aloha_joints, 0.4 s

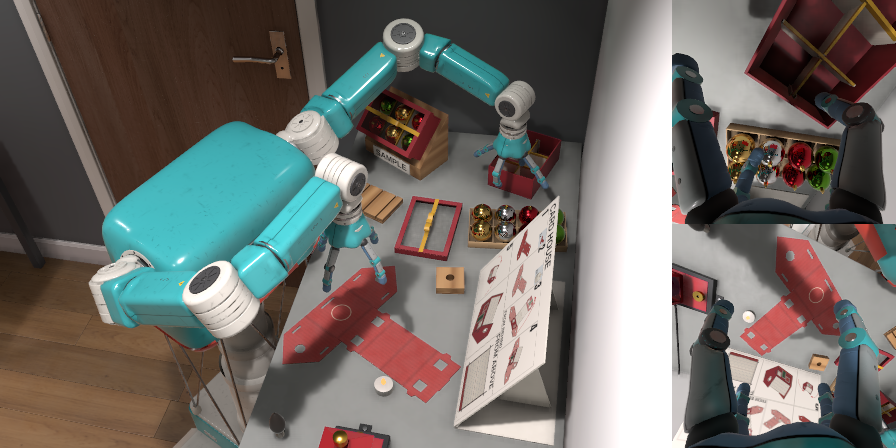R joints 120 26 -68 88 117 -98 1, 352 38 267, 0 0 -100, 0 100 0, 126, tips 0 -73 123, 72 0 123, 0 72 123, -72 0 123. L joints 105 106 -115 93 -73 75 86, 379 601 86, 1 1 -100, 8 100 1, 81, tips 0 51 123, 96 0 108, 0 -43 122, -96 0 108. Torso joints 340. Base. Camera 1026 -685 1341, -50 51 -70, 78 62 -9
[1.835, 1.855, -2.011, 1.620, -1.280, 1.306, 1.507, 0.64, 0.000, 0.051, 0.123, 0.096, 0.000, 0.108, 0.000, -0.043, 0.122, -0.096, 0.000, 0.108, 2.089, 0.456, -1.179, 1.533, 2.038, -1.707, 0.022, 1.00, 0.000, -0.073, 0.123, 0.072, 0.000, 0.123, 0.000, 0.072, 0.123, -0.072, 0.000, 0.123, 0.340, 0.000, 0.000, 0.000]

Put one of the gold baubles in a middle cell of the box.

[1.945, 1.777, -2.072, 1.854, -1.316, 1.264, 1.710, 0.41, 0.000, 0.038, 0.119, 0.096, 0.000, 0.109, 0.000, -0.024, 0.111, -0.097, 0.000, 0.108, 2.087, 0.457, -1.180, 1.536, 2.038, -1.705, 0.023, 1.00, 0.000, -0.073, 0.123, 0.072, 0.000, 0.123, 0.000, 0.072, 0.123, -0.072, 0.000, 0.123, 0.341, 0.000, 0.000, 0.000]
